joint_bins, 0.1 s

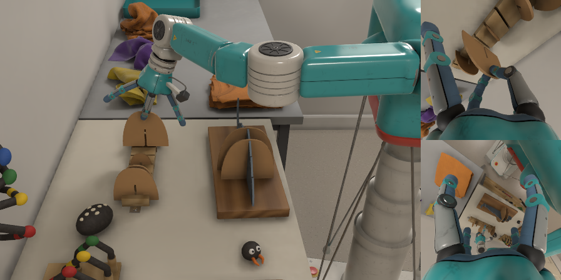R joints 122 47 -55 109 135 -104 11, 248 -80 440, 0 0 -100, 0 100 0, 126, tips 0 -73 123, 72 0 123, 0 72 123, -72 0 123. L joints 83 35 -70 63 70 -78 -32, 651 184 139, 34 7 -94, -20 98 0, 0, tips 0 6 123, 92 0 112, 0 -5 123, -92 0 112. Torso joints 426. Camera 333 1101 682, 15 -83 -54, -98 -18 1

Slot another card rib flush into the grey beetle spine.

127 128 128 130 127 129 128 255 128 128 128 128 128 128 128 128 128 128 128 128 129 137 128 151 130 121 142 0 128 128 128 126 128 130 128 128 128 129 128 129 130
